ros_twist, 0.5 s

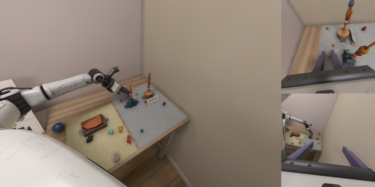R 279 -334 488, 67 66 -34, 74 -62 26, 128. L 580 369 42, 60 -24 -76, -38 -93 0, 27. Base. Head 28 43. Camera 144 39 520, 65 34 -68, 46 -89 0

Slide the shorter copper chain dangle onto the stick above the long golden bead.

right_twist: {linear: {x: 0.000, y: 0.000, z: 0.000}, angular: {x: 0.00, y: 0.00, z: 0.00}}
right_gripper: {position: 0.128}
left_twist: {linear: {x: 0.010, y: -0.005, z: -0.040}, angular: {x: 0.00, y: 0.00, z: 0.00}}
left_gripper: {position: 0.027}
cmd_vel: {linear: {x: 0.000, y: 0.000}, angular: {z: 0.000}}
head: {pan: 0.00, tilt: 0.00}
